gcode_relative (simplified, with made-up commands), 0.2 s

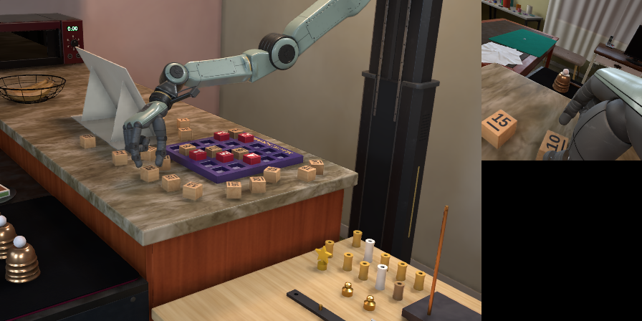R 881 -22 53, 13 36 -93, 98 9 17, 26, tips 19 25 149, 19 88 150, 8 52 89, -13 49 80. Base. Camera 1623 1278 585, -59 -73 -33, -78 62 4

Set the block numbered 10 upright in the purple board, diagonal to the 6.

G4 P0
